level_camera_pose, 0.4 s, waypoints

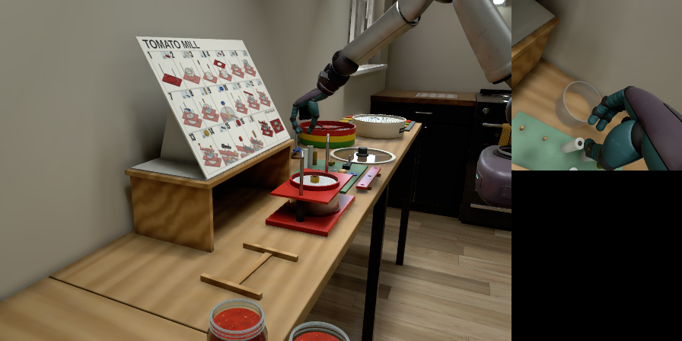R 154 246 1266, 0 100 -1, -86 0 51, 19, tips 16 31 123, 24 66 125, 7 65 125, -10 40 66, -21 39 59. Base. Camera 395, 0 29 96, 100 0 0
R538561566500600499414500551019t500500500i500500500m500500500r500500500l500500500 B500500500

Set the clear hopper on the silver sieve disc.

R526577570500600500416500554024t500496500i499500500m500502500r500500501l501500500
